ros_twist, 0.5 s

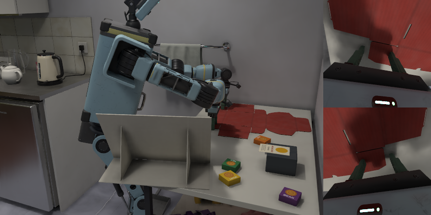R 469 -23 14, 3 3 -100, -45 -89 -4, 69. L 624 275 14, -3 -4 -100, -45 -89 4, 70. Base. Camera -4 -1497 641, 12 94 -32, 99 -14 -3

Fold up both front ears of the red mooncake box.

right_twist: {linear: {x: 0.017, y: 0.030, z: 0.015}, angular: {x: 0.05, y: -0.03, z: 0.00}}
right_gripper: {position: 0.069}
left_twist: {linear: {x: -0.017, y: -0.034, z: 0.012}, angular: {x: -0.06, y: 0.03, z: 0.00}}
left_gripper: {position: 0.070}
cmd_vel: {linear: {x: 0.000, y: 0.000}, angular: {z: 0.000}}
